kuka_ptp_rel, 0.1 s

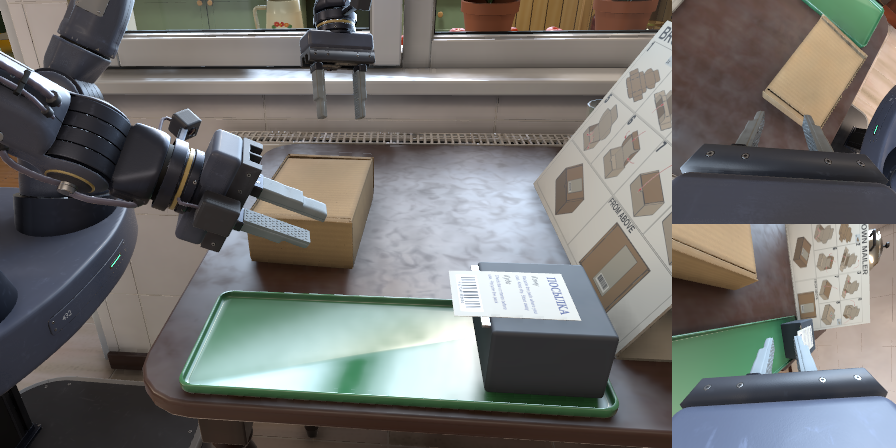R joints 14 17 25 127 21 -22 -124, 527 -128 129, 84 27 -48, 51 -5 86, 28. L joints 11 25 3 82 8 69 -72, 520 233 136, 10 -47 -87, -87 -47 15, 55. Torso joints 349. Base. Camera 630 -631 410, -12 87 -48, 99 13 -3

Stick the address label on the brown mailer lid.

R: PTP_REL {A1 -0.79, A2 2.68, A3 -1.41, A4 -1.23, A5 -0.60, A6 -5.09, A7 -1.08}
R: GRIP(25.5)
L: PTP_REL {A1 -1.34, A2 -0.25, A3 -0.94, A4 0.11, A5 -0.92, A6 -0.57, A7 4.47}
L: GRIP(52.9)
